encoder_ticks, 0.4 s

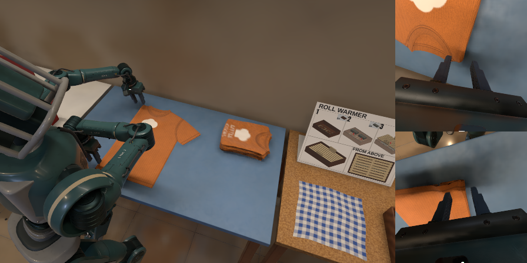R joints 81 -20 -103 95 -99 90 -87, 228 140 860, 6 -14 -99, -40 91 -15, 40. L joints 78 39 -86 57 -91 69 -140, 624 306 861, 18 -15 -97, -38 90 -21, 40. Torso joints 386. Base. Camera -17 -642 1808, 53 43 -73, 66 -75 4
2975,1822,881,3132,927,3068,1059,40,2933,2492,1069,2695,1014,2834,458,40,386,0,0,2048

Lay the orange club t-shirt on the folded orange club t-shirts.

2865,1848,968,3145,830,3190,1033,40,2949,2498,1063,2719,1003,2854,479,40,386,0,0,2048
